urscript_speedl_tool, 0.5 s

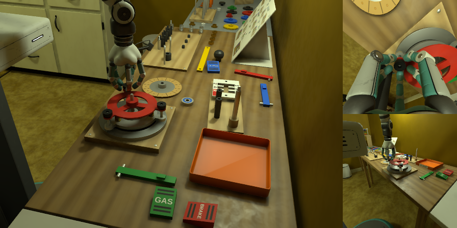R -143 508 916, -1 100 0, -31 0 -95, 36, tips 0 -26 146, 25 -8 146, 15 21 146, -15 21 147, -25 -8 146. Camera 613, 1 56 83, 100 -2 0

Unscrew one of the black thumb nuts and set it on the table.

speedl(in_tool([0.001, 0.001, 0.000, 0.01, 0.01, 1.37]), a=5)
rq_move(197)
set_thumb([0.000, 0.000, 0.000])
set_index([0.000, 0.000, 0.000])
set_middle([0.000, 0.000, 0.000])
set_ring([0.000, 0.000, 0.000])
set_little([0.000, 0.000, 0.000])
